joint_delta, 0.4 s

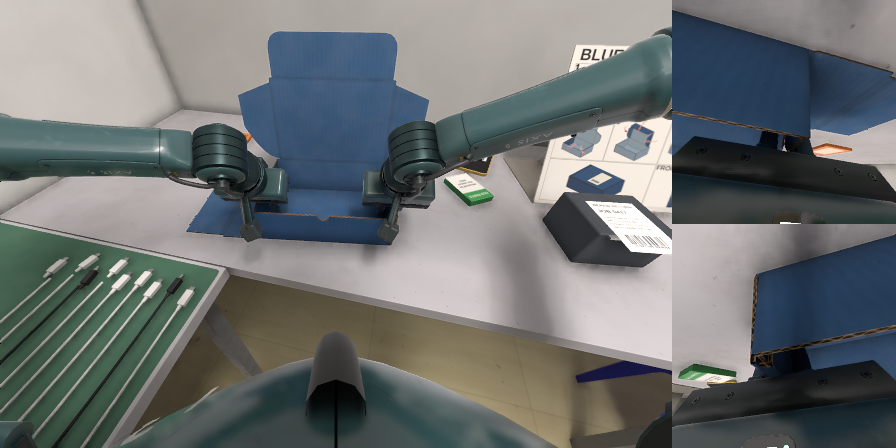R joints 120 26 -126 113 -105 59 -84, 496 -104 23, 49 -3 -87, 8 100 1, 17. L joints 104 41 -108 117 -120 69 -100, 511 135 30, 57 -4 -82, 6 100 0, 14. Torso joints 235. Base. Head 0 45. Camera 110 0 365, 71 0 -71, 0 -100 0

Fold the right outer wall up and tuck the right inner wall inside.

R478486484499460495536498 L499499500496502498497500 T499 B500500500
